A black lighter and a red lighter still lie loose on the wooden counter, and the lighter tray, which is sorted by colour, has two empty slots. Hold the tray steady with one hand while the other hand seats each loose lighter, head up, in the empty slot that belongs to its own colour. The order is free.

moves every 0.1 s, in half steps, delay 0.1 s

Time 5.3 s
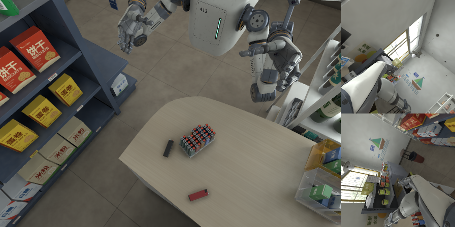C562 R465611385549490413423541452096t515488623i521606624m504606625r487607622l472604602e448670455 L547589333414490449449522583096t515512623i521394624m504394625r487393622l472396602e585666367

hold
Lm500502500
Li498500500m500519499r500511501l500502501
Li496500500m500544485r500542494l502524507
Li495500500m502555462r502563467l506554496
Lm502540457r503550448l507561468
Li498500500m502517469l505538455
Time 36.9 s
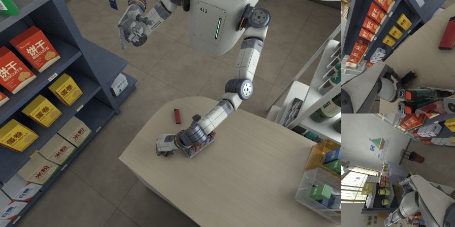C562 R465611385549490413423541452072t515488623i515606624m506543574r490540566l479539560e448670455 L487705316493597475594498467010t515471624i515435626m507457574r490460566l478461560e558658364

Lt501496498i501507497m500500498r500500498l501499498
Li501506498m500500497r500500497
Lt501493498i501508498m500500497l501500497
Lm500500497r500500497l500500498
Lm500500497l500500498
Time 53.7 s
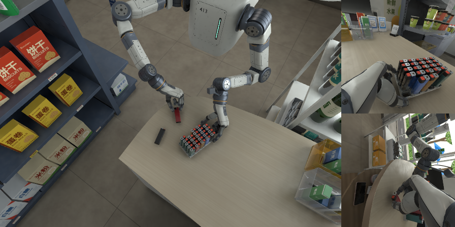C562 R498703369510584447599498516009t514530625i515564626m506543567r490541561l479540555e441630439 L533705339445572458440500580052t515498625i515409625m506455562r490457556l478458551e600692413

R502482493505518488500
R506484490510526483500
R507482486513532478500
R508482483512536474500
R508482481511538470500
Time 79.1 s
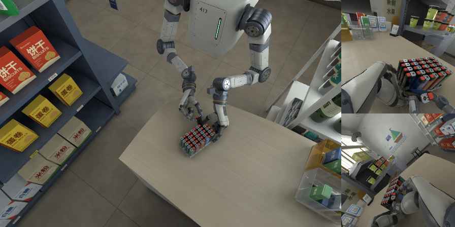C562 R522689351559510420420502441010t513529625i515564625m507544568r490541561l479540555e483694462 L533705339445572458440500580051t515498625i515409626m506455562r490457556l478458551e600692413

R503498495510500508500
R508494490518500514500
R506496492515500510500
R503500497
hold
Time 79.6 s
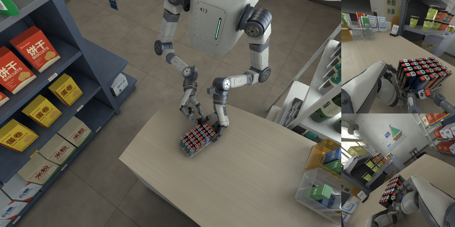C562 R523690350558522422419502441010t513529625i515564625m507544568r490541561l479540555e480692458 L533705339445572458440500580051t515498625i515409626m506455562r490457556l478458551e600692413

hold
R506494492513500511500
R512490484528500521500
R514490482531500523500
R511496487527500518500
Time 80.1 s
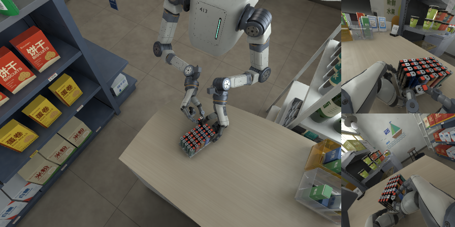C562 R524689348556534424419502441010t513529624i515564625m507544568r490541561l479540555e479690452 L533705339445572458440500580052t515498625i515409626m506455562r490457556l478458551e600692413

R506498492518498512500e497484466
Re494492485
hold
hold
R500500500
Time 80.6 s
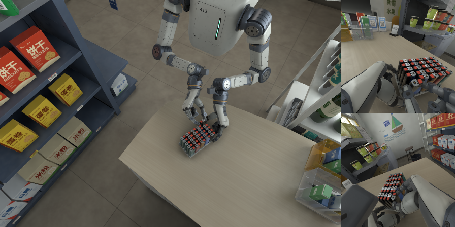C562 R525689346552549430419502441010t513529625i515564625m507544568r490541561l479540555e479687445 L533705339445572458440500580052t515498625i515409626m506455562r490457556l478458551e600692413

R500504500
R502506499502500501500
R501508498
R501506498
R500506500
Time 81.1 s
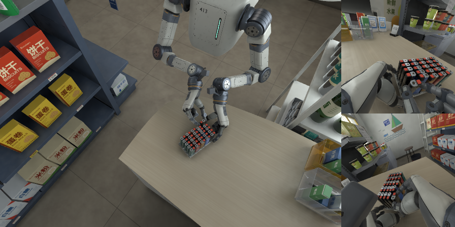C562 R526691346552550430419502441010t513529625i515564625m507544568r490541561l479540555e480687445 L533705339445572458440500580052t515498625i515409626m506455562r490457556l478458551e600692413

R500504500
hold
hold
Rt501505499i501496499
Rt500502500i500499500
Rt500499500i500501500
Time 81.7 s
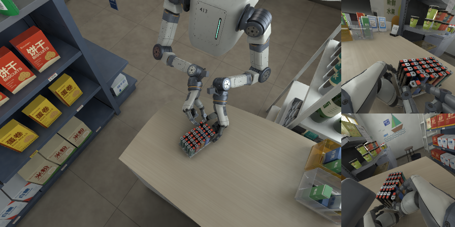C562 R526691346552550430419502441010t513529625i516564625m507544568r490541561l479540555e480687445 L533705339445572458440500580052t515498625i515409626m506455562r490457556l478458551e600692413

Rt500497500i500503500
Rt500495500i500505500
Rt501484500i500517500m500500502r500500502l500500502
Rm500499503r500499503
Rm500500505r500498503
